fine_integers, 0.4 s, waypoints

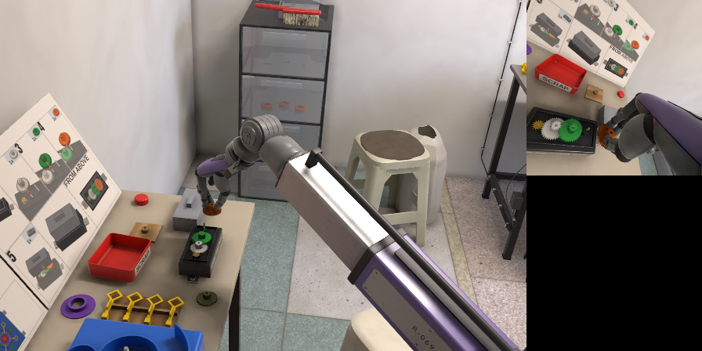R 701 -357 99, 0 0 -100, 96 -28 0, 9, tips 16 36 122, 24 61 123, 7 58 123, -8 30 71, -17 31 64. Base. Camera 316 646 827, 22 -82 -52, -96 -28 3
70068,-35657,9911,25098,18853,23,853,1569,3602,12192,2365,6124,12262,652,5786,12308,-781,2962,7124,-1717,3087,6367,0,0,0

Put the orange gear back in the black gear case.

70624,-32231,9524,25107,18892,40,0,1468,4258,11996,2365,6024,12262,653,5288,12109,-881,2962,6874,-1625,3084,6240,11,3,-1
